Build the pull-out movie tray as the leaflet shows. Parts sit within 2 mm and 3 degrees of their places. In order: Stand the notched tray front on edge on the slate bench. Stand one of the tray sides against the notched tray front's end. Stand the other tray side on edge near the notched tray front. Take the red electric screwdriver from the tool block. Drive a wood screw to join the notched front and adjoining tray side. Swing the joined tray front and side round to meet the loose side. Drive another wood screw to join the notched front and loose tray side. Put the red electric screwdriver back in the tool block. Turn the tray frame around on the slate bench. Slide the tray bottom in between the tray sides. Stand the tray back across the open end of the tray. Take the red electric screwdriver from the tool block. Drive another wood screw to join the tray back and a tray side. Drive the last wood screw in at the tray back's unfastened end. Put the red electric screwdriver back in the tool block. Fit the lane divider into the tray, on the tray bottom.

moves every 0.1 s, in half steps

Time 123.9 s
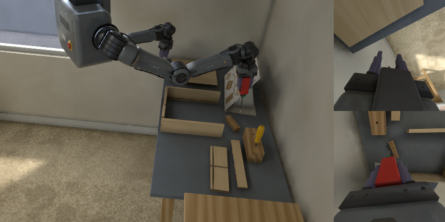C537 R619724609514599504402514489046e529700587 L515767750490599506434498424040e440722707

R505422481509500454500
R503420482511500456500
R503420482511500456500
R502428484510500460500
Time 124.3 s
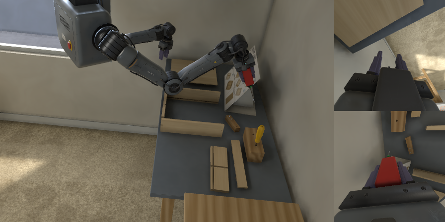C537 R620707605547588512413548492046e522711584 L515767750490599506434498424040e440722707

R501446488506500472500
R502466494503500482500
R502484497502500491500
R501494498
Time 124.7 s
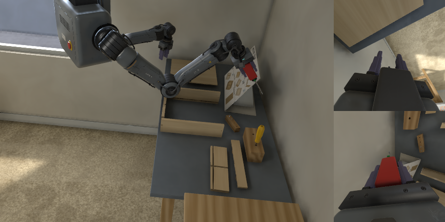C537 R620699603559579515421561494046e520714584 L515767750490599506434498424040e440722707

hold
hold
R500498500
B498497500
B493491499
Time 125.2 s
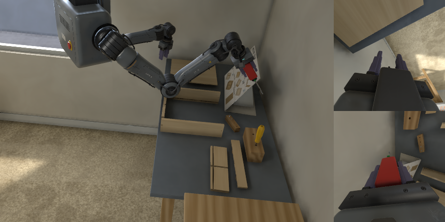C537 R620699603559579515421561494046e520714584 L515767750490599506434498424040e439722706

B488484499
B484478499
B480472498
B476467498
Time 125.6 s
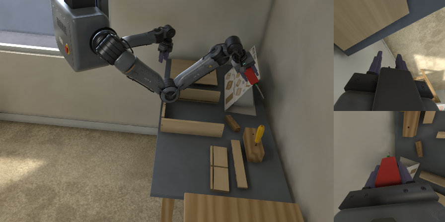C537 R619699593559579515421561494046e519714572 L515767740490599506434498425040e439722695

B472462498
B469457497
B466453497
B464450497
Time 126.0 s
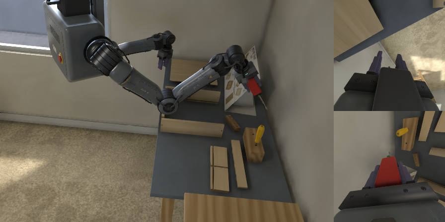C537 R618699566559579514421561495046e517714548 L514767714490599506434498425040e438722672

B462448497
B460446497
B459444496
B459443496
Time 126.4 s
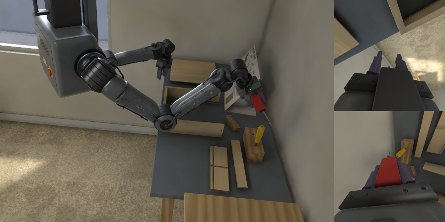C537 R615699534560579514421561495046e514714517 L513767683490599506433498426040e436722642

B459444497
B460445497
B461447497
B463449497
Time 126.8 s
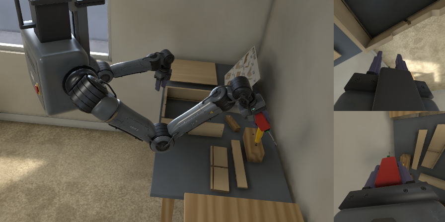C537 R612699501560579513420561496046e511714486 L511767652491599506432498427040e434722611

B465453497
B468456497
B471460497
B475465498
